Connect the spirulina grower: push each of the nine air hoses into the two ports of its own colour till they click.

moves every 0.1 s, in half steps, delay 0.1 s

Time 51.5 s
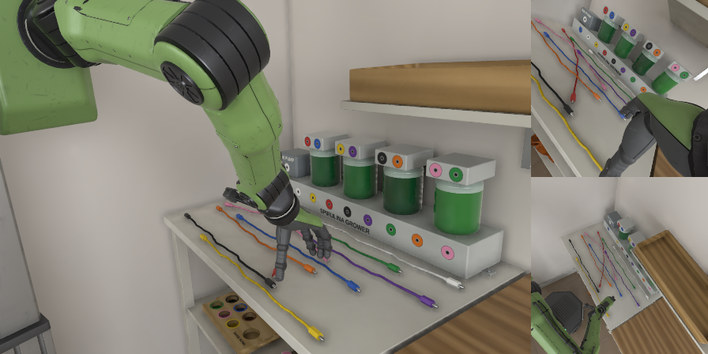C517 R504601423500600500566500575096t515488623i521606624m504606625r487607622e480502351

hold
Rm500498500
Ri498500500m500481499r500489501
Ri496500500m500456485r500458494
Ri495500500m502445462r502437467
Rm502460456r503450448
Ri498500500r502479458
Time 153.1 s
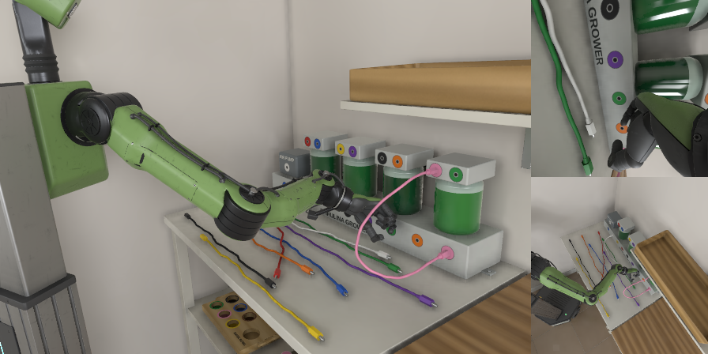C517 R565616478552565445574496567017t517524607i517568608m507544574r490540566e478574429

R500500500t500501500
R501512503503504503500t500503498i501495498m500500499r500500499
R500528504506510507500t500502500i500500499m499500500r500499500
R499544508508512512500i500501500r500499500
R498552510508512512500r500500501
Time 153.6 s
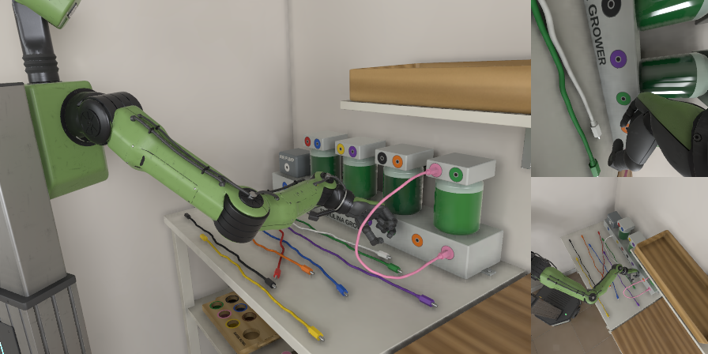C517 R565620478548569445577497563014t517526606i517566607m506544574r490540566e477577431

R497550507507508509500
R496538505506504507500
R497522501
R499510502t500505499i500496500
R499504502500498500500
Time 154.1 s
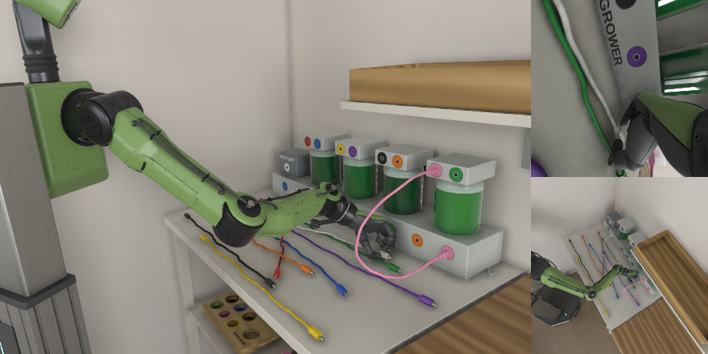C517 R564630479540575446581500559014t517526607i517567608m506544574r490540567e475582438

R500504500t501505500i501495500
Ri501495500
Rt501502500i500495500
Rt501502500i500495500
Rt501503500i500495500
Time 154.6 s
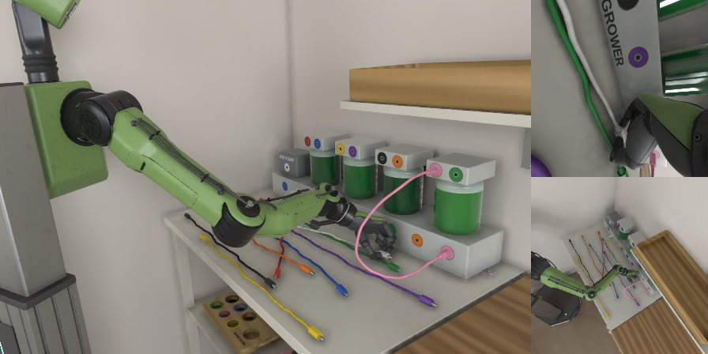C517 R564631480540575447580500560006t516530607i518561608m506543574r490540567e475582438

Rt501504500i501495500
Rt501500499i500499499
Rt502508496i502493496m501500499r500500498
Rt503515493i503487492m501500497r500500497
Rt503519490i503483489r500500497
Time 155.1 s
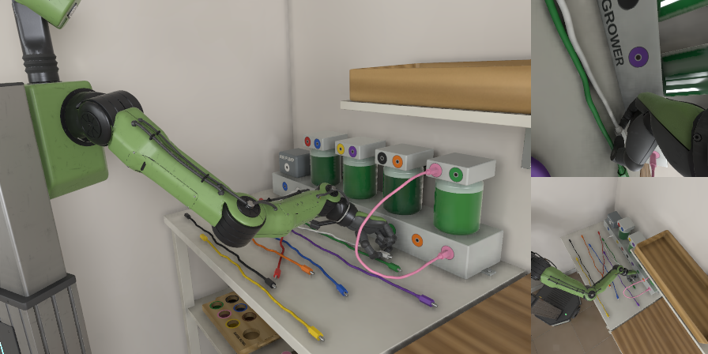C517 R564631480540575447580500560003t516532606i519557608m506543573r490540566e475582438

Rm500500497r500500497
Rt503519489m500500497r500500497
Rm500500497r500500497
Rm500500497r500500497
R500500500t503521487i503480487m500500497r500501497
